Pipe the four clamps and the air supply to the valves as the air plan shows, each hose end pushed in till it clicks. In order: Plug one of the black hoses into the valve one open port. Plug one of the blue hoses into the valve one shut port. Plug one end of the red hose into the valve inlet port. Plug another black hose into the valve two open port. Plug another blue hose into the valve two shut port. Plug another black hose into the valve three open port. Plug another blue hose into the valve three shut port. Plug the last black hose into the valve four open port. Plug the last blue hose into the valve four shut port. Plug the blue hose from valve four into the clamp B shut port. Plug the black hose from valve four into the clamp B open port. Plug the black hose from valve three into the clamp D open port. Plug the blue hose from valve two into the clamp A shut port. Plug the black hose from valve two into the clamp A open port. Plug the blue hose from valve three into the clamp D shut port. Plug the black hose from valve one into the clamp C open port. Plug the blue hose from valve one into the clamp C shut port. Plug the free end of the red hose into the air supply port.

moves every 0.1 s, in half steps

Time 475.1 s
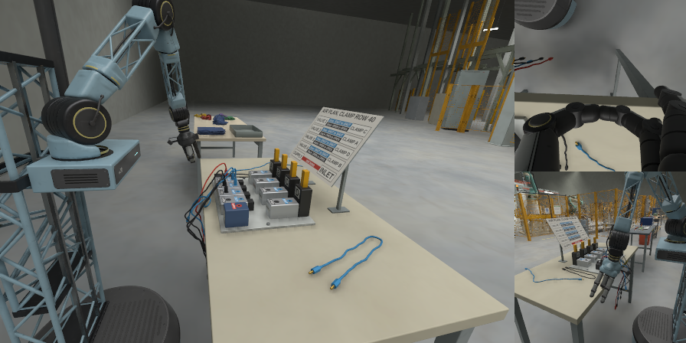C519 R413600571524597506477500597000t500488655i530595676m500506657r470599675e398435506

Rt500496501i500491504m500504501r500491504
R510498499500498500500t500495502i500497501m500505502r500498501
R524494498500496502500t500492502i500515493m500510503r500514493
R548488499499492508500t500490502i500523488m500513503r500529483e537498478
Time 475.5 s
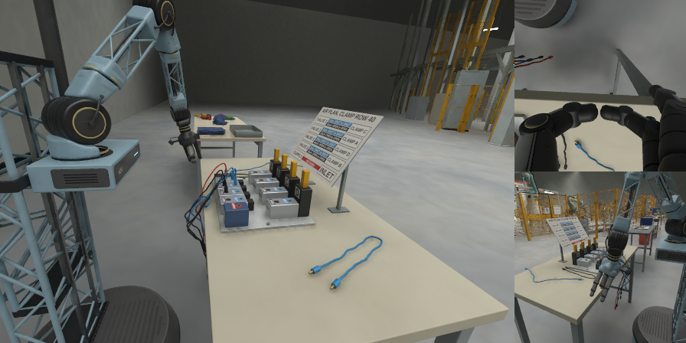C519 R415599571524597506475500597005t500483656i530593677m500512658r470596677e400435505

R576482497499488512500t500491501i500529482m500512502r500524485e548498469
R594480498499484512500t500495501i500522484m500507501r500514490e558498464
R600478498499484512500t500498501i500514489m500502500r500505496e564502462
R602478497499484514500t500500501m500499500r500505496e564508462
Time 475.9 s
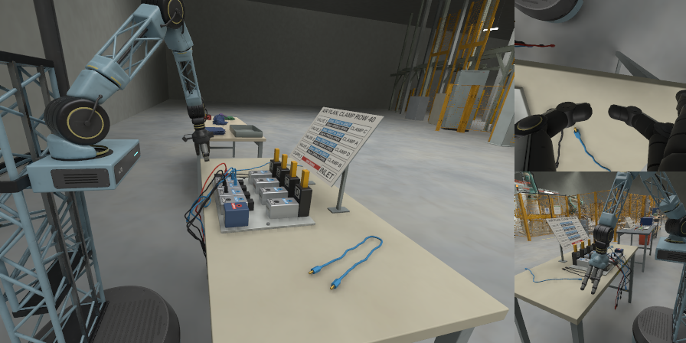C519 R433595571515599506465499594024t500475657i530622659m500523660r470620662e411434498

R604478497501482514500t500501501r500505495e562512464
R606478497501482514500e560514468
R606478497501482514500t500502500m500499500r500504496e560520472
R604478499501482514500m500499500e568526468
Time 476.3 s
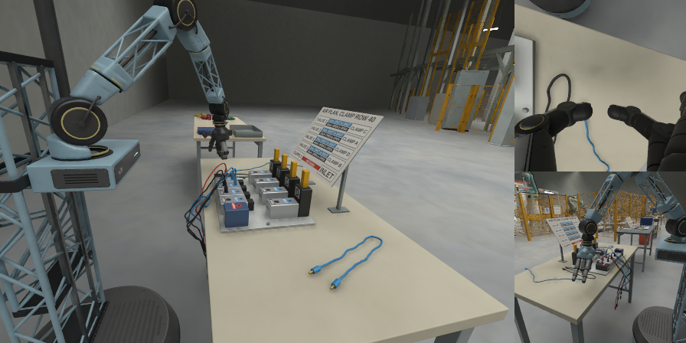C519 R456590570503600508453495588022t500476658i530624657m500521660r470620661e424438491

R598478498503482514500e574532463
R576484497503486510500m500499500e560528470
R548490499502492506500t500501500m500499500
R522494501
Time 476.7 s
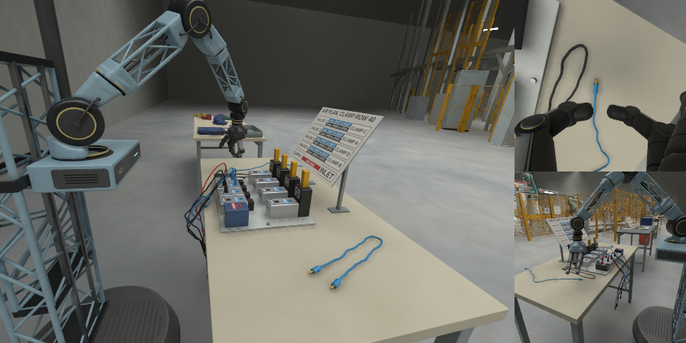C519 R472587570494599509445490583020t500477658i530624657m500520660r470621660e437443484

Rr500505496
hold
Rr500503497
R500502500
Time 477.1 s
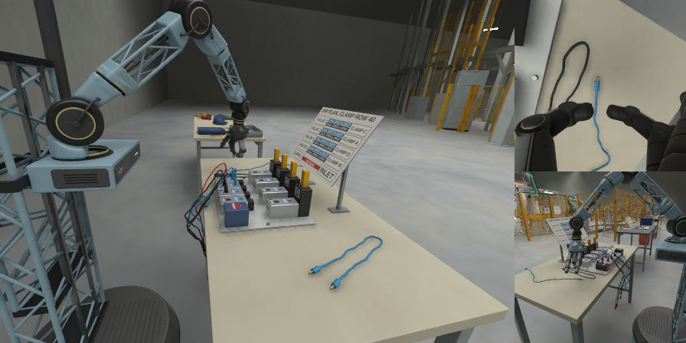C519 R473586570494599509445489583019t500478658i530624657m500520660r470625657e438444484

R498516498496500498500
R496534498492502497500
R492556501490502493500
R492568501487504489500
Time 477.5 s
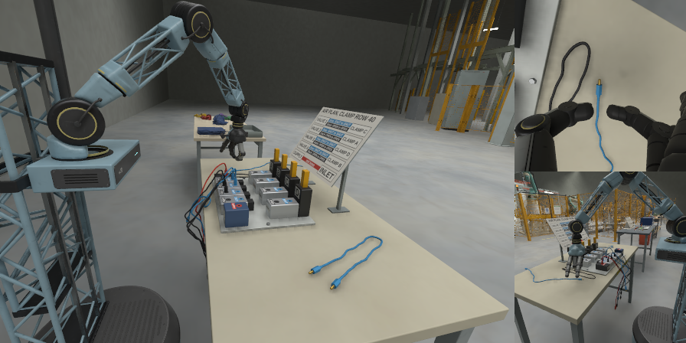C519 R472593570497600504446495584019t500478658i530624657m500520660r470625657e437447490

R492562499487504491500
R494542498490502493500
R498520496
hold
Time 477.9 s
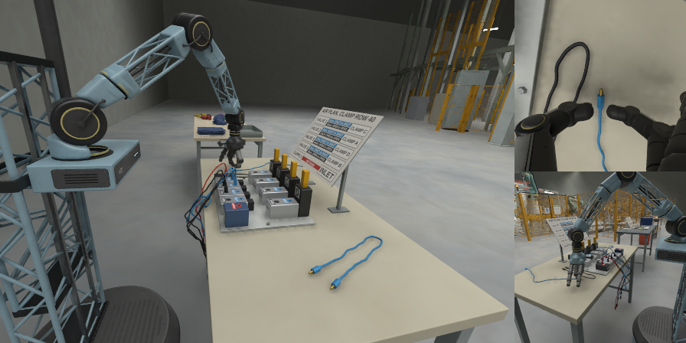C519 R471603569502600497447504585019t500478658i530624657m500520660r470625657e435452499

hold
R500500500
hold
R500504502
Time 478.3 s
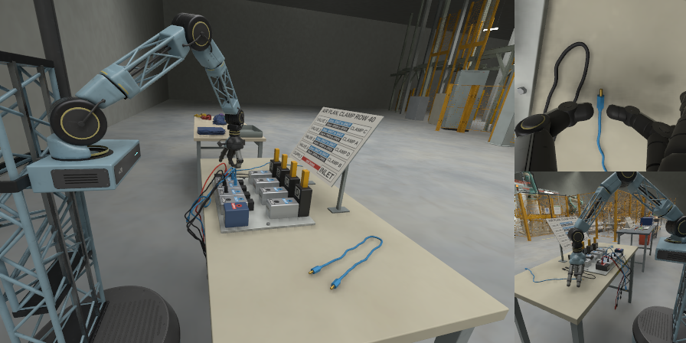C519 R471603569502600497447504585019t500478658i530624657m500520660r470625657e434452499

R500506504
R500508504
R500510504
R500510504
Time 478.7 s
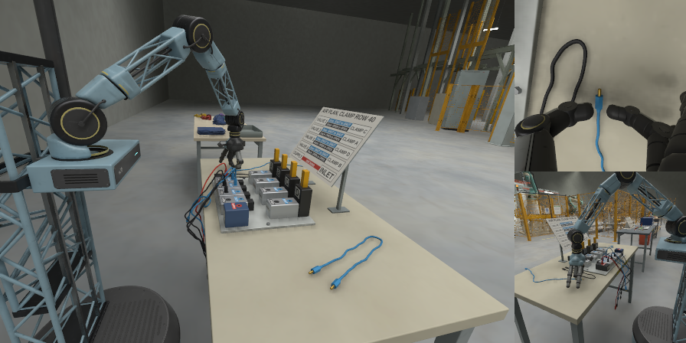C519 R471605570502600497447504585019t500478658i530624657m500520660r470625657e435453500

R500510504
R500508502
R500508502
R498510502
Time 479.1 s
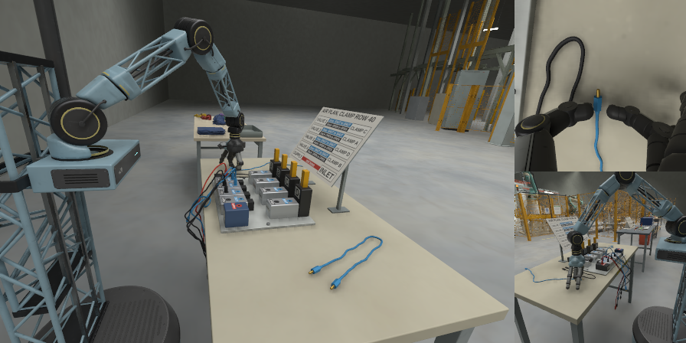C519 R472607571502600497447504585019t500478658i530624657m500520660r470625657e435455501

R498510500
R500510498500502500500
R500510498
R500510500
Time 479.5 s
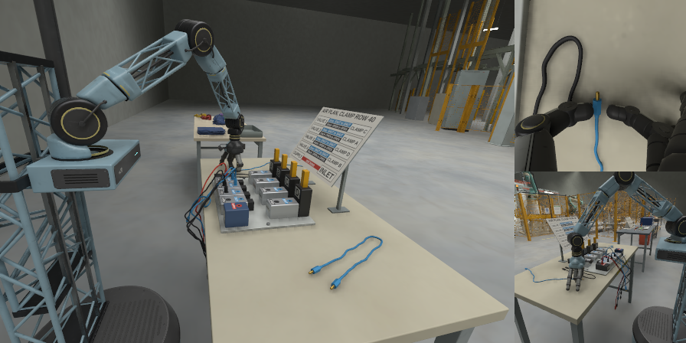C519 R471610571502600497448504585019t500478658i530624657m500520660r470625657e436456502

R500508500
R500504502
R498502502
R500500498
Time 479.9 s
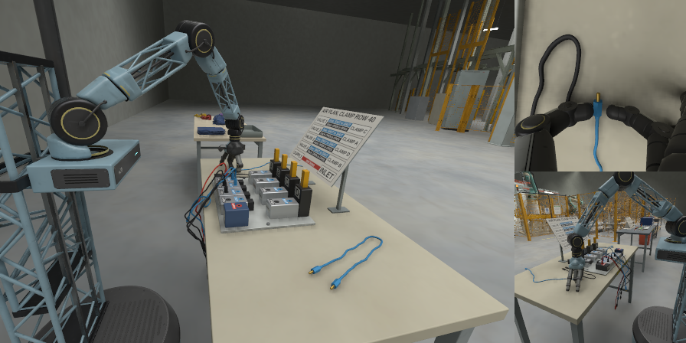C519 R471611571502600497448503585018t500478658i530624657m500519660r470625657e436457502

hold
hold
hold
hold
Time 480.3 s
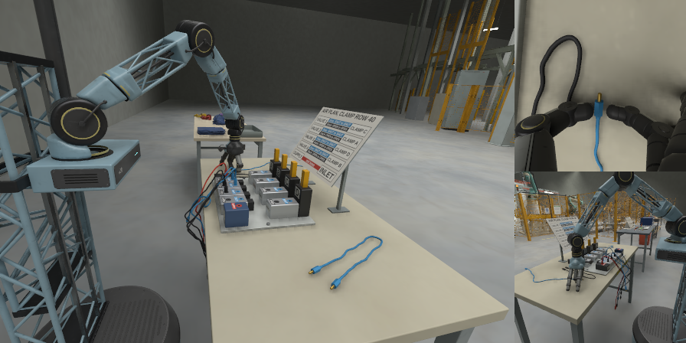C519 R471611571502600497448503585018t500478658i530624657m500519660r470625657e436456502

hold
R496502506
R493502510
R496500504506500504500
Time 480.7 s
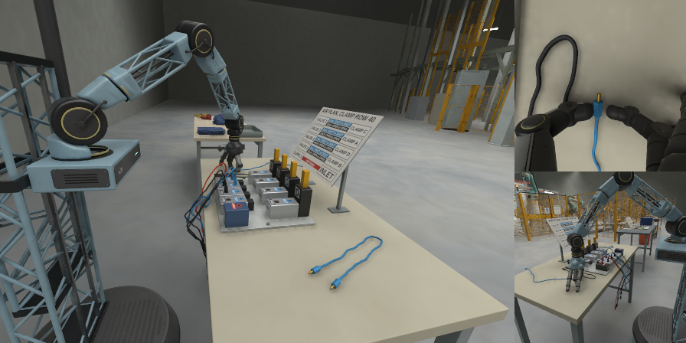C519 R471611572502600497448503585018t500478658i530624657m500519660r470625657e436457503

R504500496510500505500
R507498492508500505500
hold
hold
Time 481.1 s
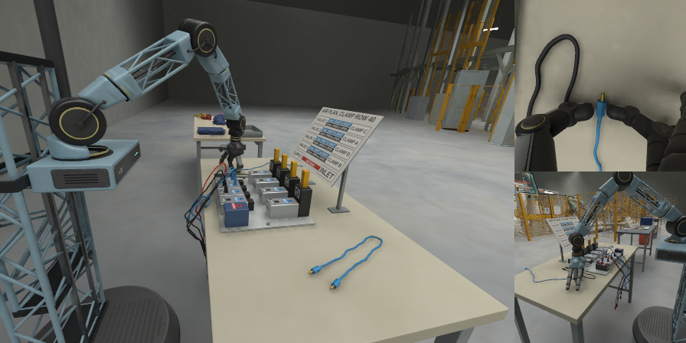C519 R471611571499600502448497585018t500478658i530624657m500519660r470625657e439456499

hold
hold
hold
hold
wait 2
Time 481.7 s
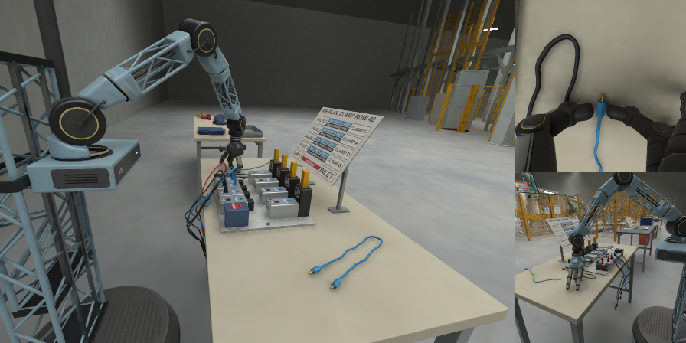C519 R471610571498600502448497585018t500478658i530624657m500519660r470625657e439456498

R493502510494500496500
R487502521490500493500
R489500517496500498500
R502498500506500504500
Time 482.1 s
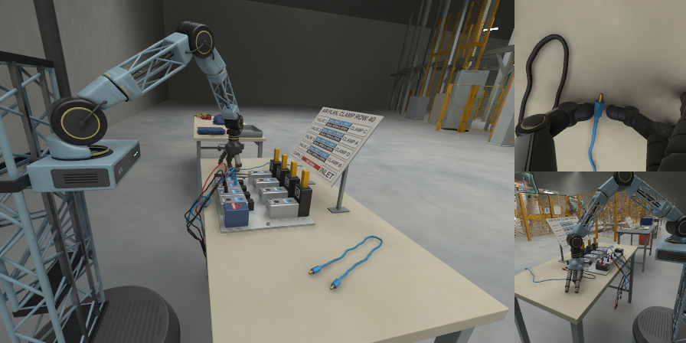C519 R469611574500600499448501585018t500478658i530624657m500519660r470625657e436457503

R507498490508500503500
hold
R496500502
hold
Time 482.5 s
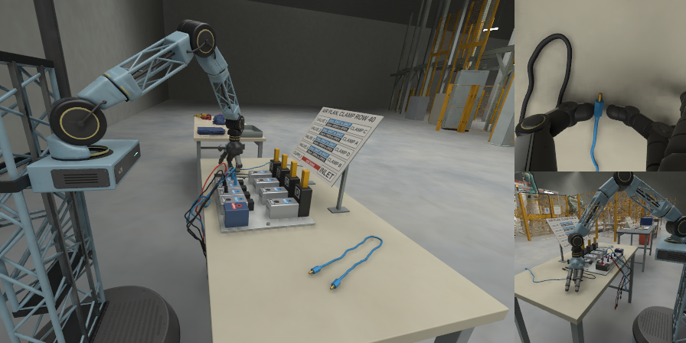C519 R470611573499600502448498585018t500478658i530624657m500519660r470625657e438457500

hold
R500504498502504502500
R498506498506508504500
R500500500500500500500
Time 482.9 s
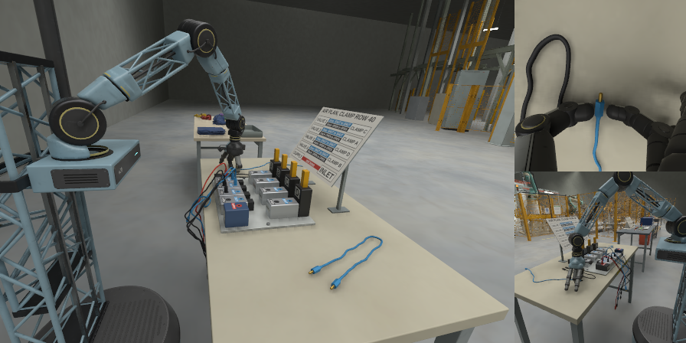C519 R470611573498600504450495587017t500479657i530624657m500519660r470625657e439457499

hold
hold
hold
hold
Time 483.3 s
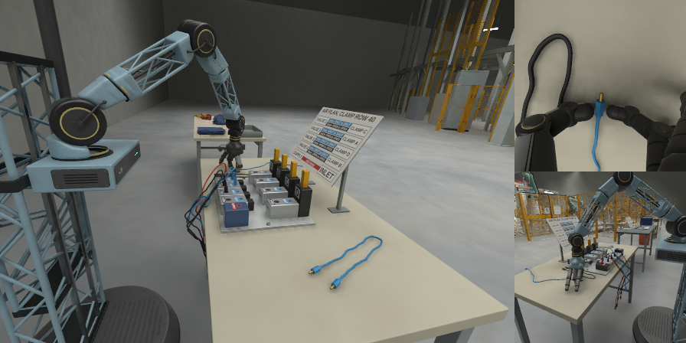C519 R470611573499600502449497586018t500479657i530624657m500519660r470625657e439457500

hold
Rm500499500
Rt500504500m500496500
Rm500495500
Rt500504500m500495500
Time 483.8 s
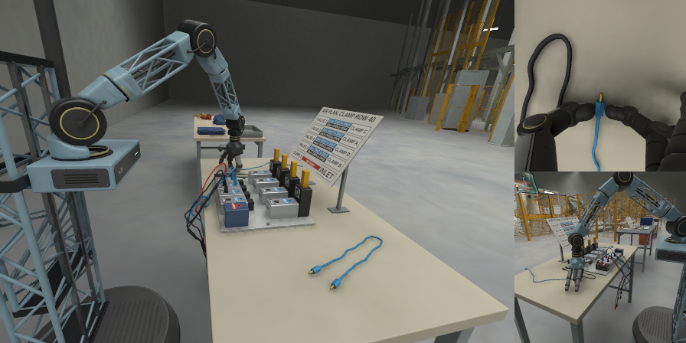C519 R470611573499600502449497586012t500481657i530624657m500516660r470625657e439457500

Rt500504500m500495500
Rt500501499i500499502m500495497r500498502
Ri500497503r500496504
Rt500503498i500495504m500494497r500495504
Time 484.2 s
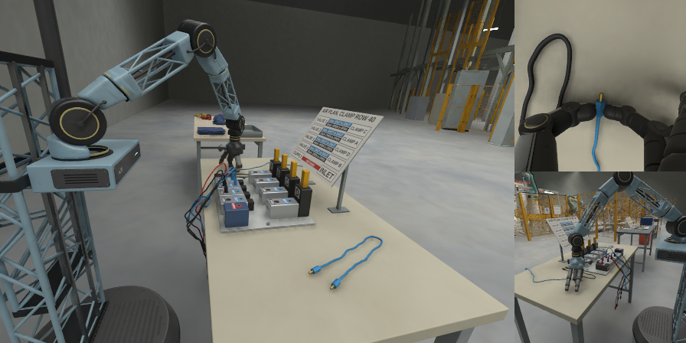C519 R470611573499600503449497586009t500482657i530624658m500514659r470624658e439457500

Rt500503499i500495504m500496499r500497503
Rr500498501
Ri500498502r500498502
hold
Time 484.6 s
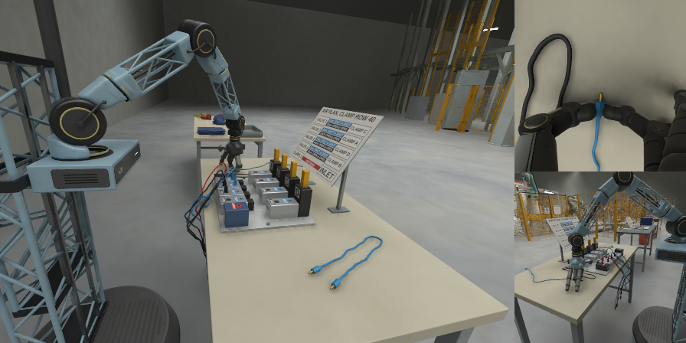C519 R470611573499600503449497586008t500482657i530619662m500513659r470620661e439457500

R500496500
R500492498r500501499
R494484498
R488476497500500498500t500503499m500496499
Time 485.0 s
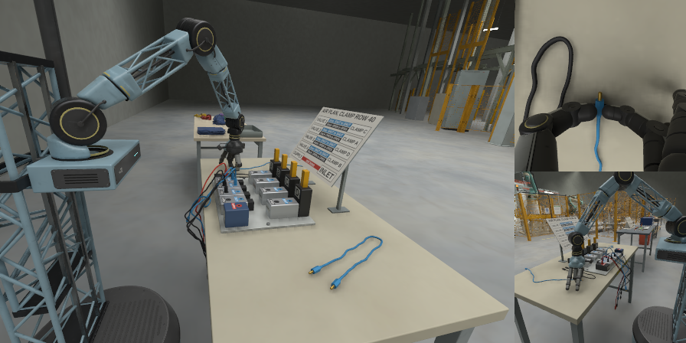C519 R469608573499600503449497586006t500483657i530618663m500512659r470618663e438455499

R474468494500502496500t500504498i500499501m500495498
R461462490500506496500i500498501m500494497r500502498
R443462488502508494500t500505498i500498502m500493497
R431462484501510492500i500498502m500492496r500502499
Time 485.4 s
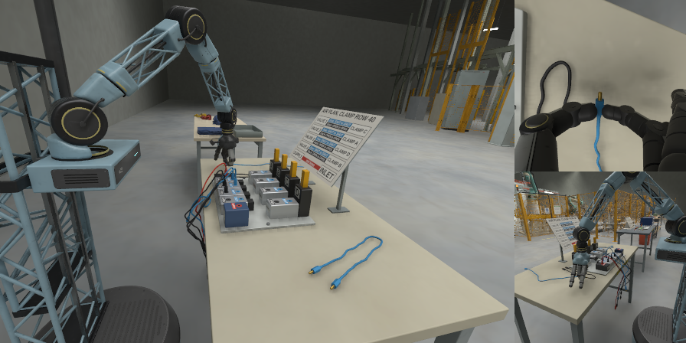C519 R459601571503600504453498588006t500483658i530617664m500512660r470616664e429447498

R421464481501510492500t500506497i500498502
R417466481499510492500t500507496i500502499m500490495r500502498
R417476479499512492500i500502498r500499501
R413486482501512492500t500508496m500489494r500496503
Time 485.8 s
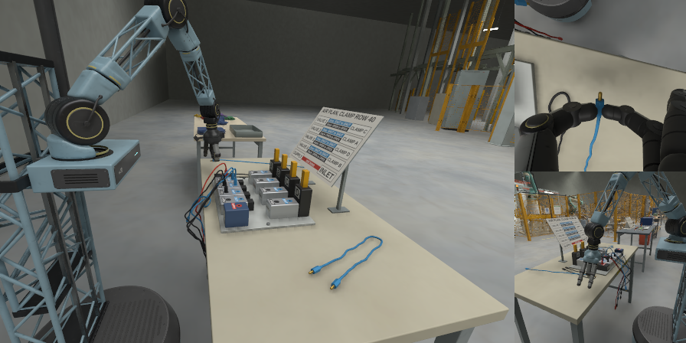C519 R442594567510599504461500592005t500484658i530615665m500512660r470618663e412435498

R415500479501510492500
R414510477501510492500t500508496i500503498m500488494r500499501
R416520479501512490500t500506498i500503497m500491496r500498501e431490522
R416528479501512490500t500506497i500503498m500490495r500499501e443498524
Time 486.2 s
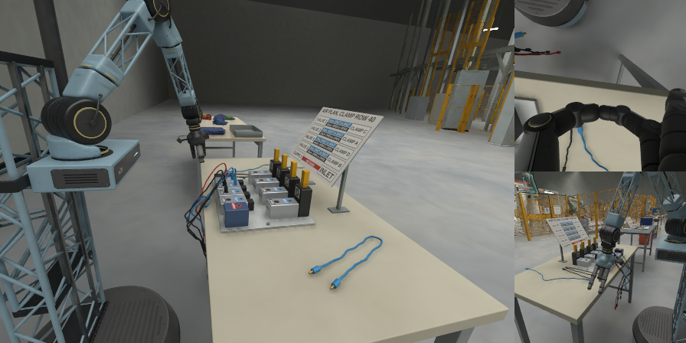C519 R424597563517598505469501595000t500488656i530614666m500506657r470614666e396430501

R441524484502508494500t500507497m500489494r500499500e461502519
R474512494t500508496i500503498m500488493r500499501e483502509
R496502498i500502499m500487493r500501499e498500502
Rr500503497e504500500
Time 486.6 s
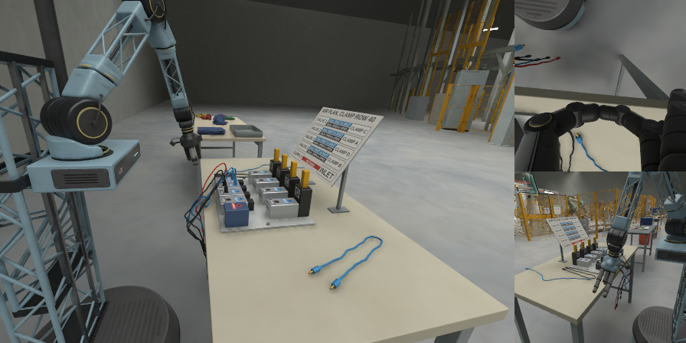C519 R418600561519598505471501596000t500489656i530615665m500506658r470612667e391431504

R500500500500500500500t500505498i500493505m500492496r500497502
Rt500501500i500489507m500498499r500492505
R506498500t500499499i500493505m500500499r500497502
R522492499500496504500t500495500i500505496m500505500r500505496
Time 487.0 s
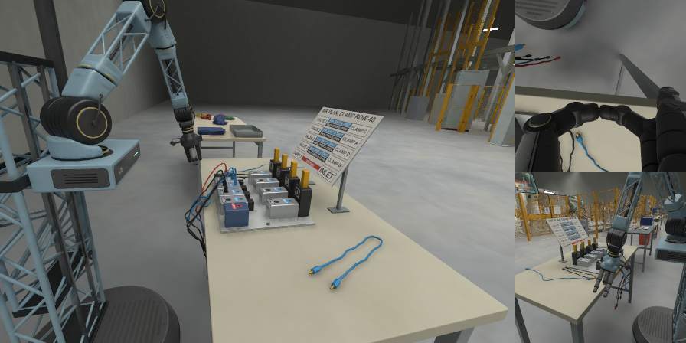C519 R419600561519598505470501596000t500487657i530603673m500508658r470603674e391431504

R544486499501492508500t500490501i500513491m500512502r500517488
R570480499501488510500t500489502i500519486m500514502e566498464
R586474498501486512500t500493501i500517487m500510501r500519485e568500460
R594470500501484514500i500510491m500504500r500510491e573502455
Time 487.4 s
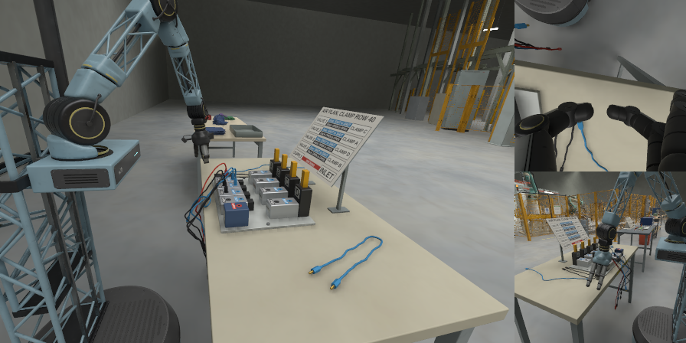C519 R434595561511599507462498592020t500478658i530621661m500521660r470621660e404430497

R600472498501484516500i500505496r500505495e572508459
R600472498501484516500i500503497r500503497e564512466
R596472500503484516500m500499500r500503497e558514470
R586474498503484514500t500501500r500503497e554514474
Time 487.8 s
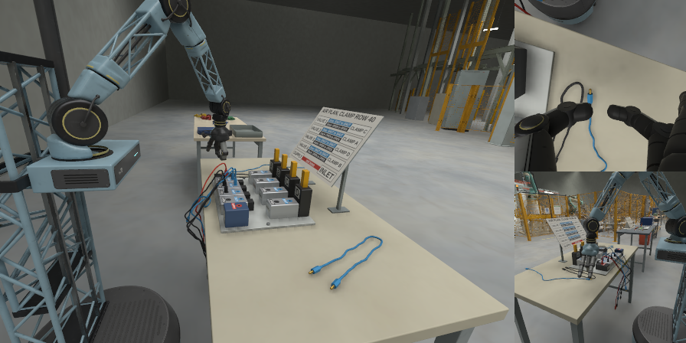C519 R455589561498600509451492587021t500477658i530624657m500521660r470620661e418432489

R564482498503488510500r500503497e545514479
R538490500m500499500r500503497e529510484
Rt500501500r500503497e512504493
R502498500500500500500
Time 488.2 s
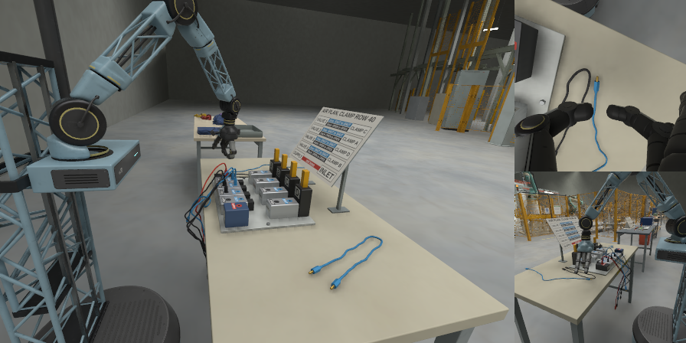C519 R462587561495599509448489585019t500478658i530624657m500520660r470618663e424435486

Rr500506494
hold
R500506498
R496520498496502496500
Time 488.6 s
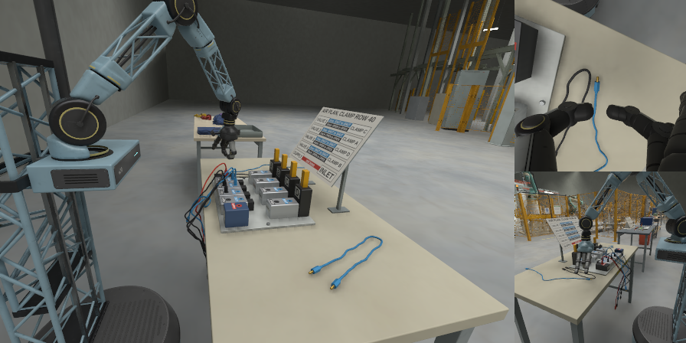C519 R462588561495599509448490585019t500478658i530624657m500520660r470619662e425435486

R494542498490504495500
R490564501486506493500
R492568499485506491500
R494554498490506493500
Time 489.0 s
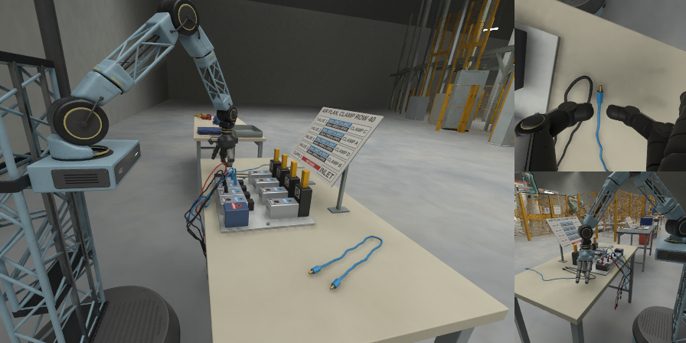C519 R460599560499600500451500587018t500478658i530625657m500520660r470619662e423441497

R496532498494504494500
R498514498
hold
hold
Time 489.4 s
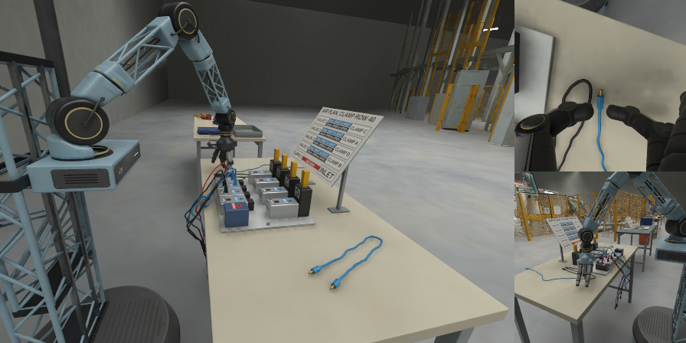C519 R460603560502600497453503588018t500478658i530625657m500520660r470619662e422443501

R500500500
hold
hold
R500500500
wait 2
R498500500
R498504502
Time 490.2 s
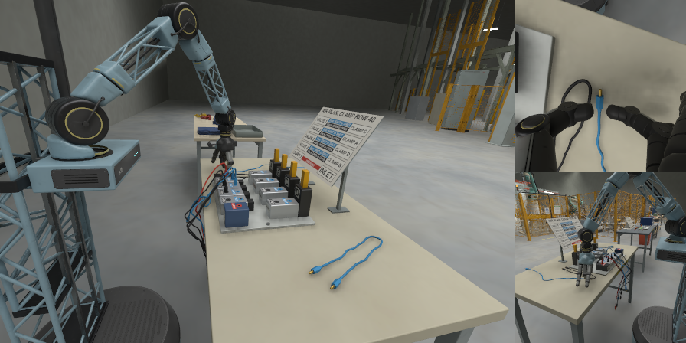C519 R460604560502600497453503588018t500478658i530625657m500520660r470619662e421443501

R500506504
R502508504
R500510504
R500510504
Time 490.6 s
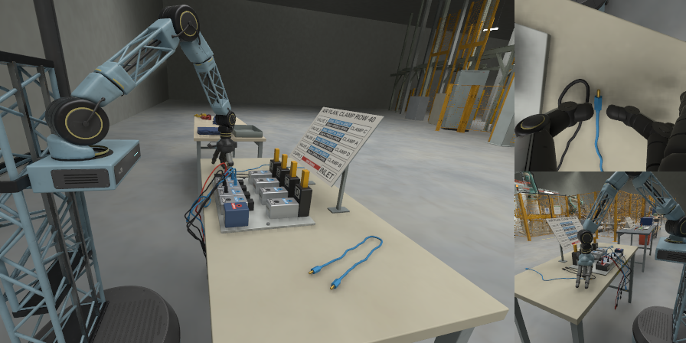C519 R460606561502600497453503588018t500478658i530625657m500520660r470619662e422445503

R500508504
R500508502
R500508502
R500510502
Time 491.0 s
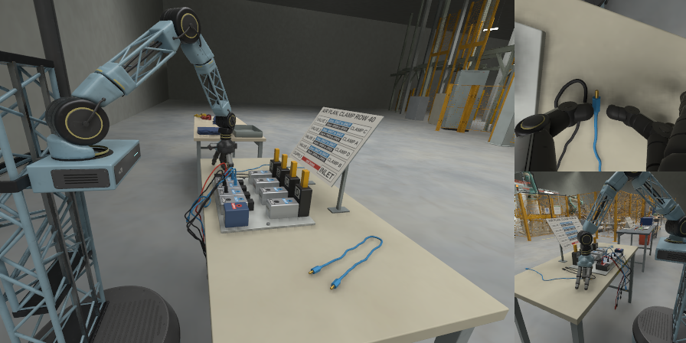C519 R460607562502600497453503588018t500478658i530625657m500520660r470619662e423446504

R500510500
R500510498
R500510498
R500510500
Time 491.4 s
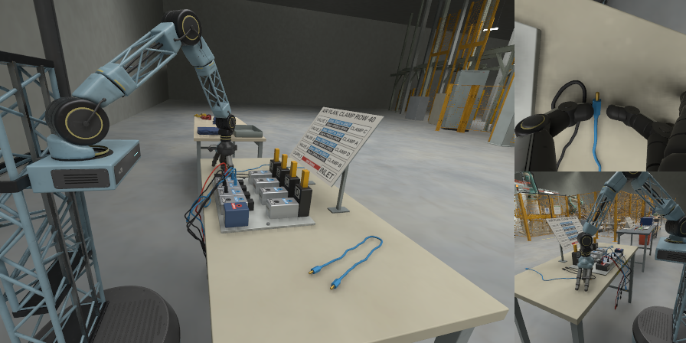C519 R460610562502600497453503588018t500478658i530625657m500520660r470620661e423448505

R500510500r500506495
R500498500r500506494
hold
Rt500500501r500504496
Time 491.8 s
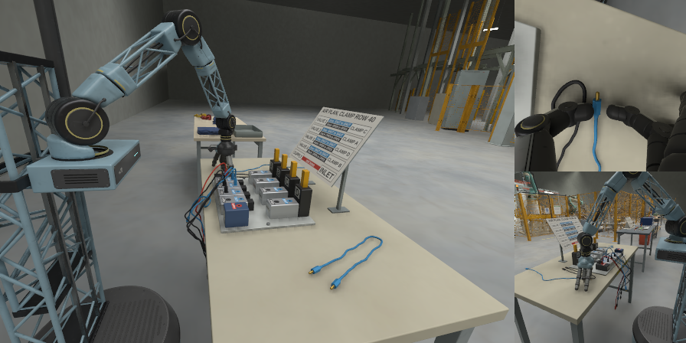C519 R460610562502600497453503588018t500478657i530625657m500520660r470621660e424448505

hold
hold
Rr500504496
R496500506
R488500525
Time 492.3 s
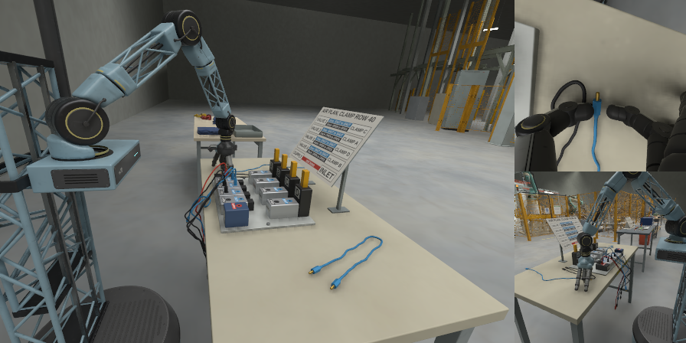C519 R460610562502600497453503588018t500478658i530625657m500520660r470623659e423448505

R479500541
R477500550
R480500539502500502500
R493498516508500503500
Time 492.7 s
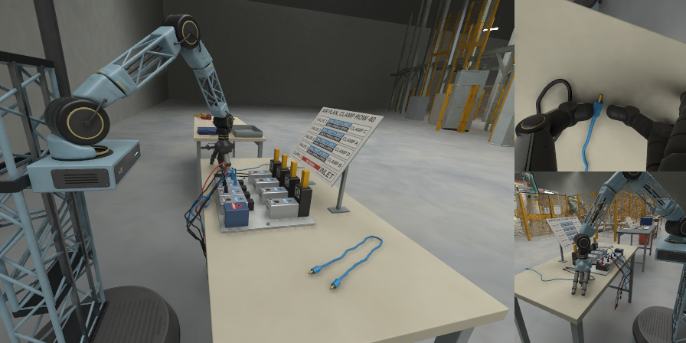C519 R455610572501600498453502588018t500478658i530625657m500520660r470622659e421450509

R504498496510500505500
R505498492508500503500
hold
hold
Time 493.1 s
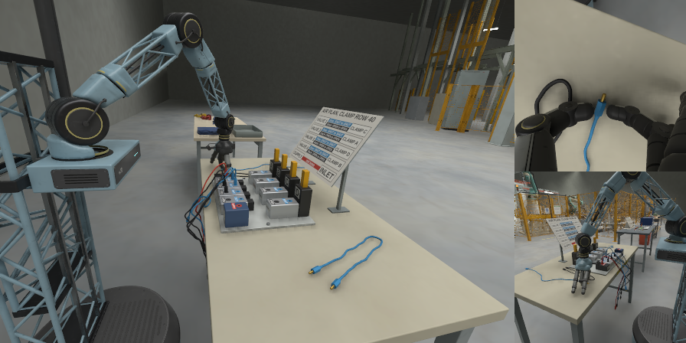C519 R456610572499600503453497588018t500478658i530625657m500520660r470622659e424449506

hold
hold
hold
R500498498
hold
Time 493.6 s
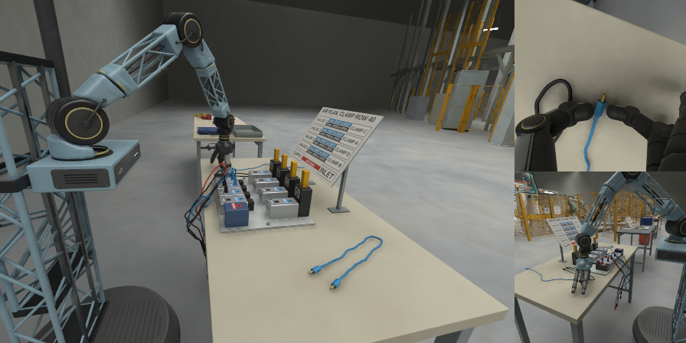C519 R456610571499600503453497588018t500478658i530625657m500520660r470622659e424449506

hold
hold
R495502508494500498500
R493502514488500497500
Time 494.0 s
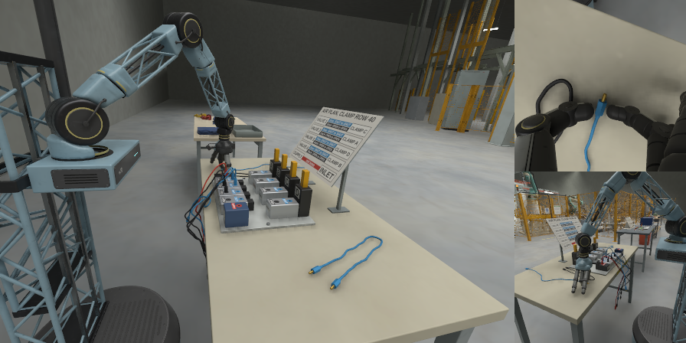C519 R456609571499600501453498588018t500478658i530625657m500520660r470622659e423450507

R495500510496500498500
R502498496506500504500
R507496490508500503500
hold
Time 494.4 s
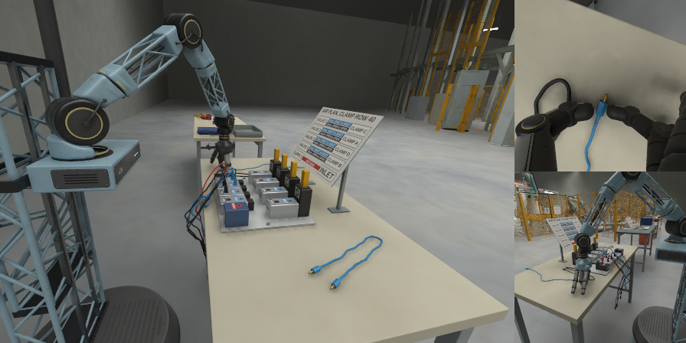C519 R456609572499600501453498588018t500478658i530625657m500520660r470622659e424450506

hold
hold
hold
hold
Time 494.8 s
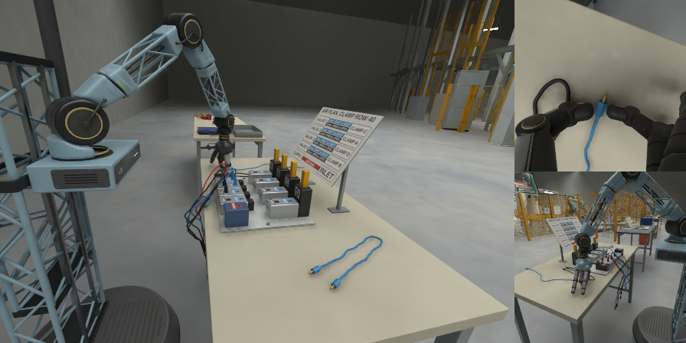C519 R455609572498600502453497588018t500478658i530625657m500520660r470622659e424450506

hold
R500500498502504500500
R500504500504512502500
R500508500504518502500
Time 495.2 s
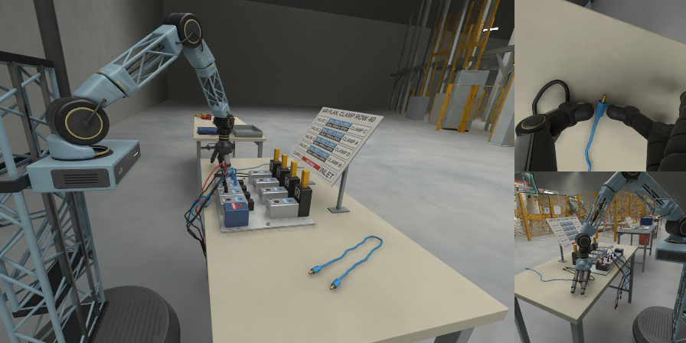C519 R455610572498600504456496590018t500478658i530625657m500520660r470622659e424450506

R500508500504518502500
R498508502504518502500
R500500498498494500500
hold
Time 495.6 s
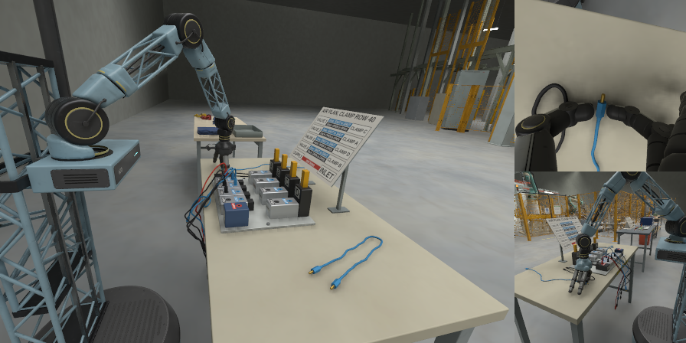C519 R456610572498600505463495593018t500479658i530625657m500520660r470622659e424450506

hold
hold
hold
hold
Rt500503500m500498500r500502498
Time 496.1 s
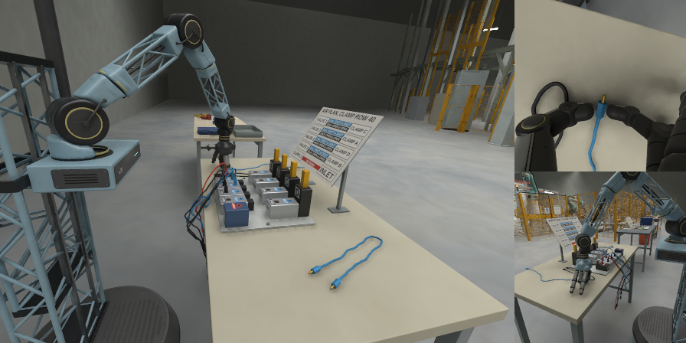C519 R455610572498600504460495592018t500479658i530625657m500519660r470622659e425450506

Rt500505500m500495500
hold
Rt500504500m500495500r500503497
Rt500500499m500497499
